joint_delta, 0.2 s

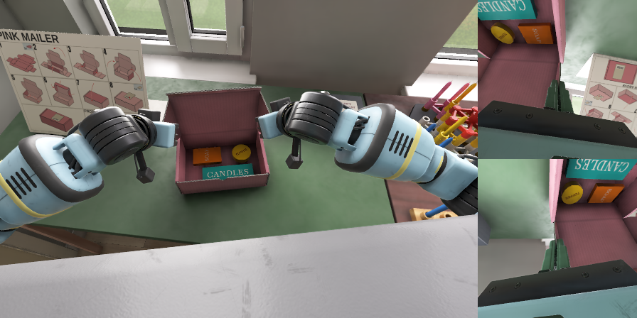R joints 68 36 -61 117 26 -77 50, 540 -120 164, 65 19 -74, -29 96 -1, 2. L joints 65 36 -57 117 25 -78 48, 541 130 163, 66 -18 -73, 27 96 1, 2. Torso joints 446. Base. Head -6 58. Camera 159 -7 606, 53 -6 -85, -10 -99 0

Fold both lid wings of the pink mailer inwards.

R491411482486369356649498 L491411479490362360648498 T499 B500500500
